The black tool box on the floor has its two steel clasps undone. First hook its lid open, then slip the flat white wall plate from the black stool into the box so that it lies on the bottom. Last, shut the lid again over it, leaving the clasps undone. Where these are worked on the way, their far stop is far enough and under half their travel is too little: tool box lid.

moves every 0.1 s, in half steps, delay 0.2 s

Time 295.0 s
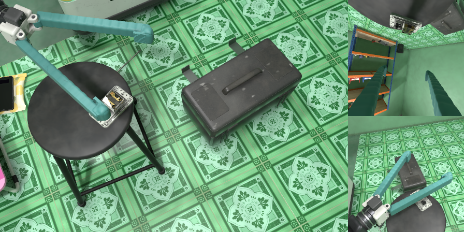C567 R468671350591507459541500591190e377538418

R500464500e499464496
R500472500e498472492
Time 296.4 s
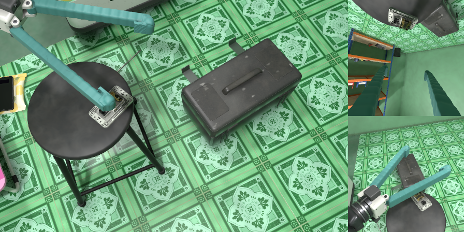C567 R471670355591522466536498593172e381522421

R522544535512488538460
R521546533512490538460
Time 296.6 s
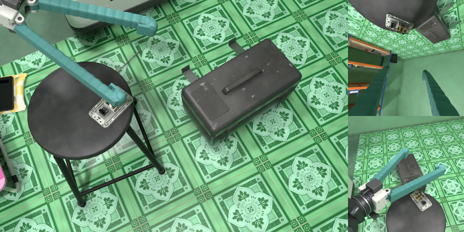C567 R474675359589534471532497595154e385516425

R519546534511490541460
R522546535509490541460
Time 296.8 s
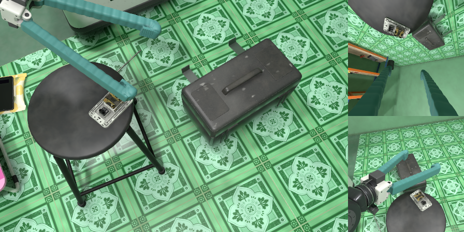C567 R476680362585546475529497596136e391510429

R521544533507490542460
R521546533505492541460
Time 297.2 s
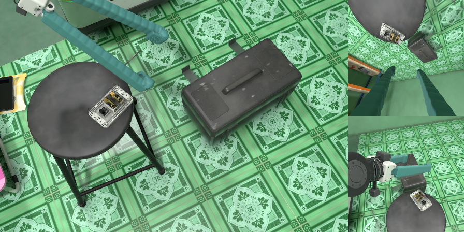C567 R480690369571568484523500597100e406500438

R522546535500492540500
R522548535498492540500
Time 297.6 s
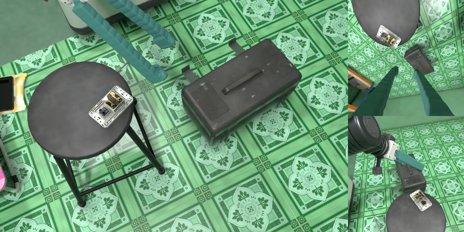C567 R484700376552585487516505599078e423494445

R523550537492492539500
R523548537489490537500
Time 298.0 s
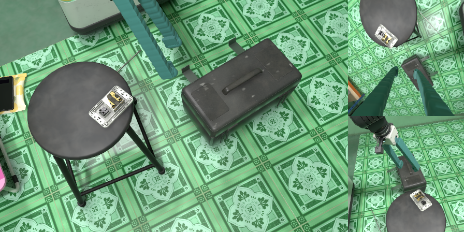C567 R489710384529595484508514599078e443493450

R524554541483488533500
R522556541481486533500
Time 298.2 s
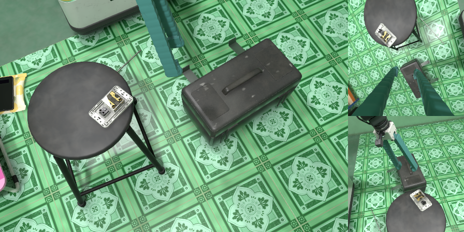C567 R492715388518596480502520598078e454494453

R524554541480486530500
R524554541477484526500
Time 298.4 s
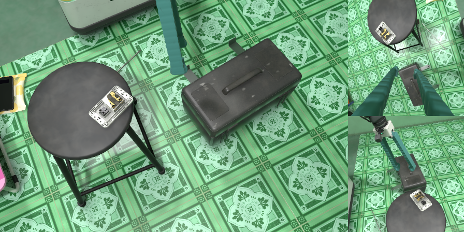C567 R494721392508596475494526596078e466497455

R526556540476482525500
R528556541476482523500
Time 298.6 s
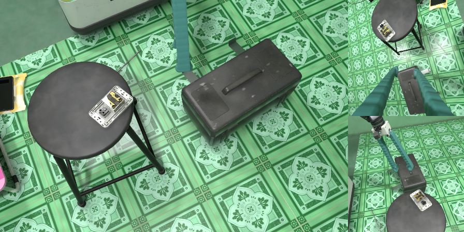C567 R496727396500595468486532594078e478502457

R528558541475480521500
R529558543474478517500
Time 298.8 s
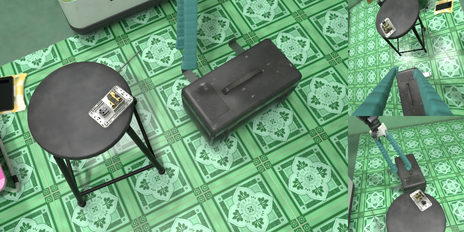C567 R499733400495591460477538590078e492509459

R529560545475476512500
R531560544474476511500
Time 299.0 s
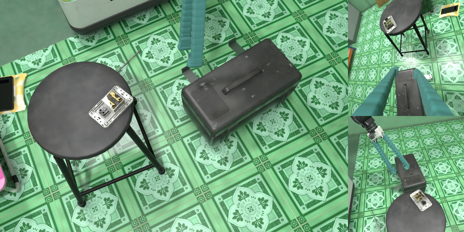C567 R502739404492587451468544584078e506518461

R531560543477476506500
R529558543479478500500
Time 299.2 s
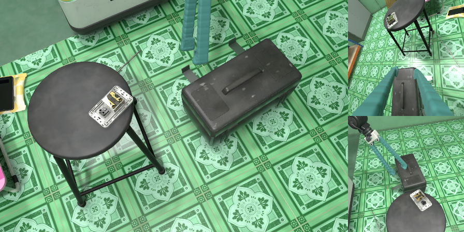C567 R506745409494582443459550576078e519530463

R528556541482478495500
R530556541482480491500
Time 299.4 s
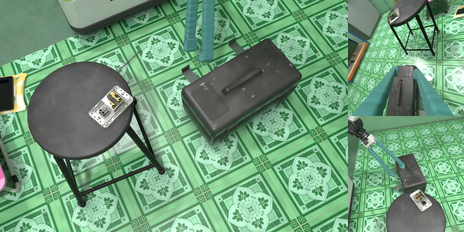C567 R509751413498578437452555569078e530543464

R528556541486480488500
R528556541487482485500
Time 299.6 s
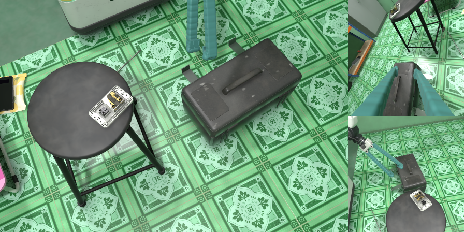C567 R512757418504574433449560562078e539556465

R528554539489484480500
R528554539491484478500
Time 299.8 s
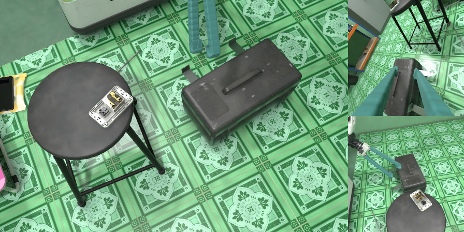C567 R515762422512570430448565556078e545571465

R528554539494486475500
R528554539495488472500
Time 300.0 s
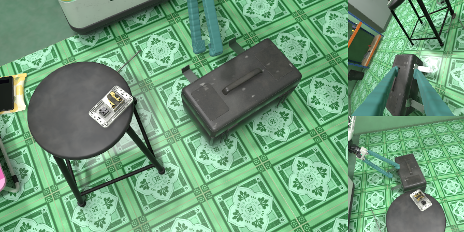C567 R518768426520567429450570552078e550586464

R525552538496490470500
R524548534499490471500
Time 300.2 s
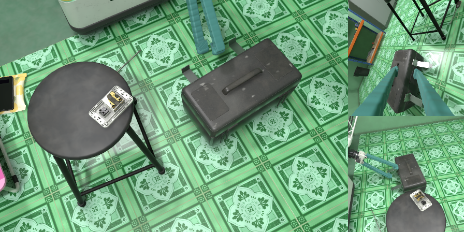C567 R521774430529564429455574549078e552601462

R520540529500492473500
R513528519499494477500
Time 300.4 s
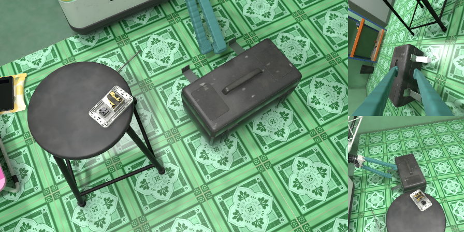C567 R524779434537561430461579548078e552616461

R508518510499496484500
R504510505
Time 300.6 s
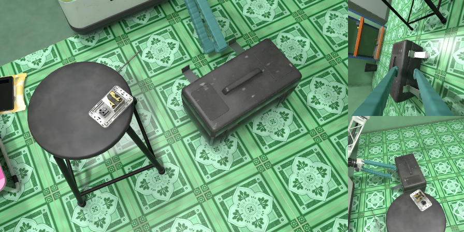C567 R525782437542558430467581548078e551627459

hold
hold
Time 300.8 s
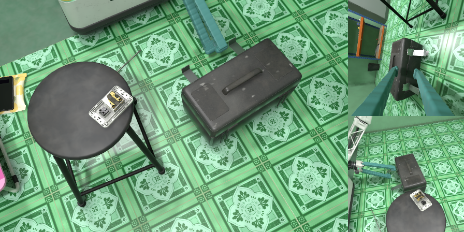C567 R526783438545556430469583547078e550631458

hold
hold
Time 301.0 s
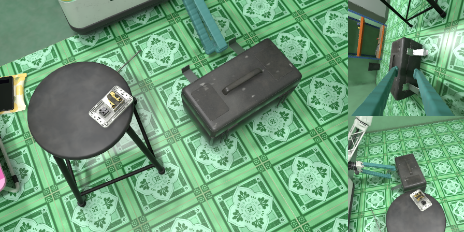C567 R526783438545556430469583547078e550632457

R513508477497500497500
R526516456492500494500
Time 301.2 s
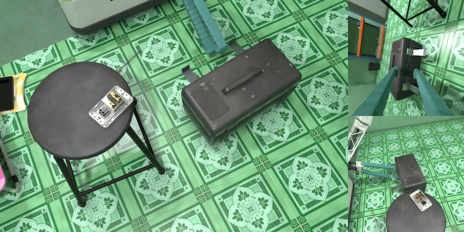C567 R526783438545556431469583547078e550632457

R531522446492500494500
R530520450492498494500
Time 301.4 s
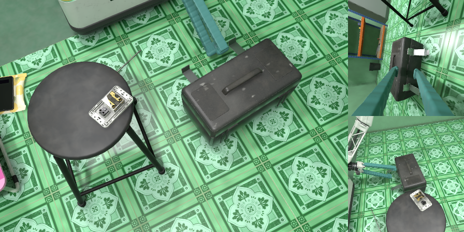C567 R528785433546553429471585545078e548634455

R524514458494498496500
R519508469495500497500
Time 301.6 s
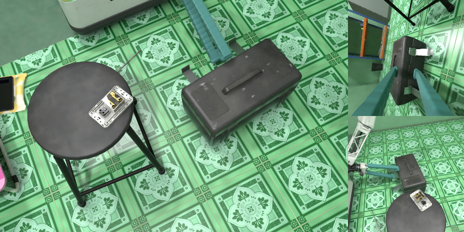C567 R531787428547550428473586542078e546636452

R515500476
R512498479497500499500
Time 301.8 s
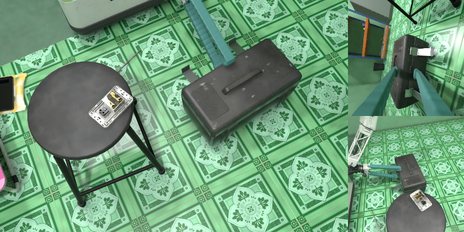C567 R534788424548548427473588540078e545636451

R508492485
R504486492
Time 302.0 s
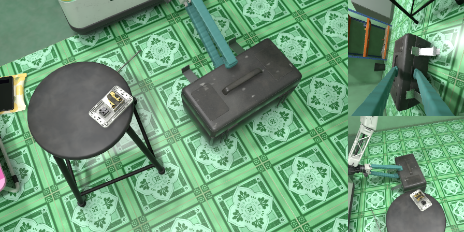C567 R535788422548547426474588539078e544636450

R504476494
R503466497
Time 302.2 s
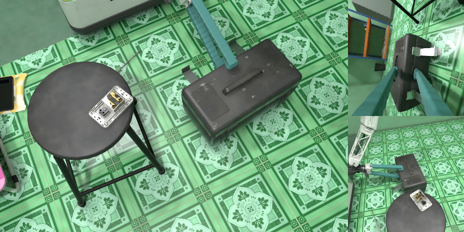C567 R535787421548548426474588540078e544634450

R503460497
R504454494
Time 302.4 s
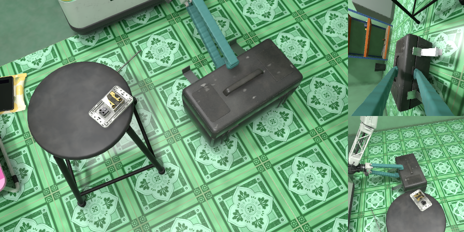C567 R535784421548548426474588540078e544631449

R508448491498502501500
R509440489498504501500
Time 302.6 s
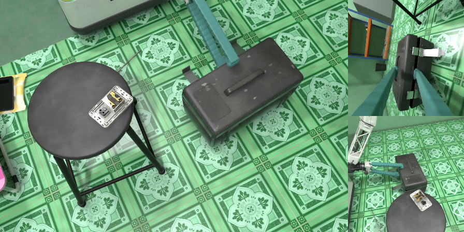C567 R536780421548548426474588540078e544626449

R513434481496506501500
R517430474497508503500
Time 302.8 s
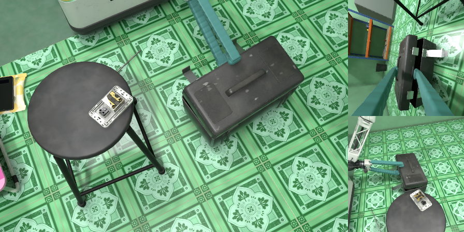C567 R537774420547548426474588540078e545619451

R521436468502508508500
R525446467508508510500
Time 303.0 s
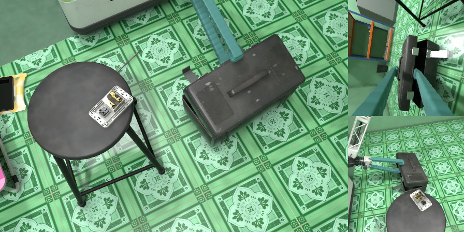C567 R538767417544548424474588540078e546609453

R524456465513506513500
R523466467515506514500
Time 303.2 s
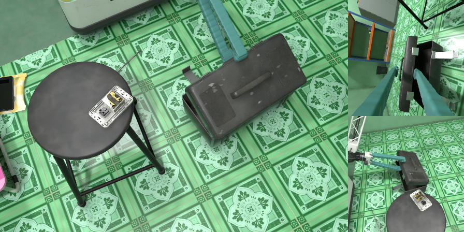C567 R540761414541551424472586542078e546595456

R521468468518506515500
R523474467520504517500
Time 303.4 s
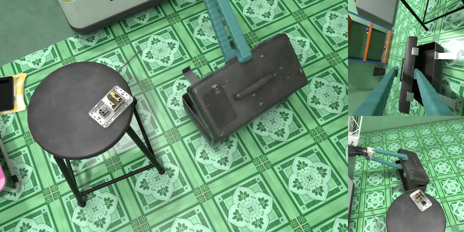C567 R542758410536557426468582547078e543579458

R524472463523504518500
R525472460525504519500
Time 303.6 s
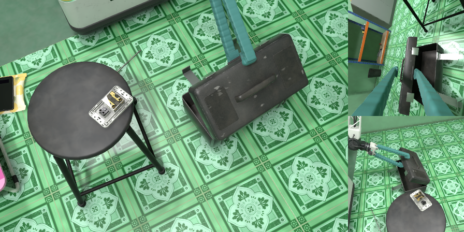C567 R545755407531563429465577553078e539565460

R528472457526504521500
R527474455526504523500
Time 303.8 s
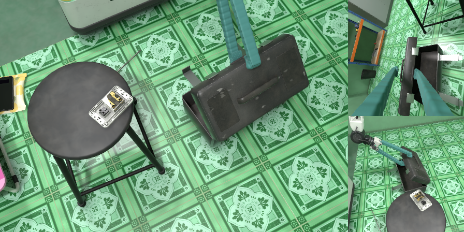C567 R547753403526570434461570559078e533551462

R526478458526504521500
R526482462523504518500
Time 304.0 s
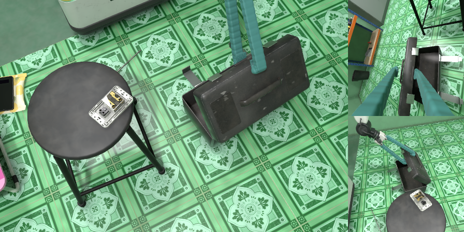C567 R550750398519577439456562565078e528540464

R525486467520502517500
R524490471517500513500
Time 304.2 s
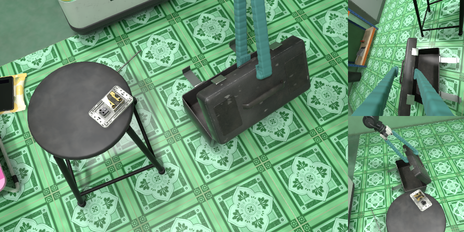C567 R552748394512583446454553571078e524534465

R518494477514500510500
R519498475511500507500
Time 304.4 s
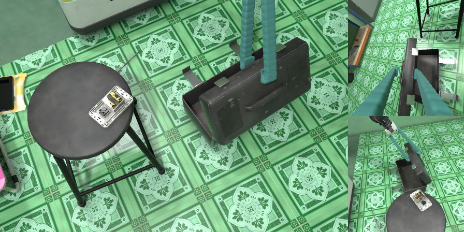C567 R555747391507587451451546574078e522531465

R526504464508500504500
R531512454
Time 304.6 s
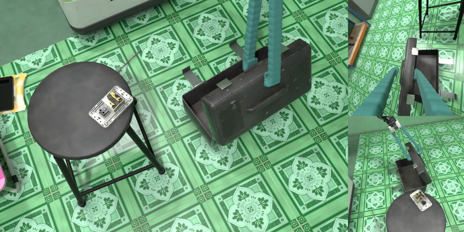C567 R557747389505589455450541576078e521531464

R533518447497500499500
R535520445492500494500
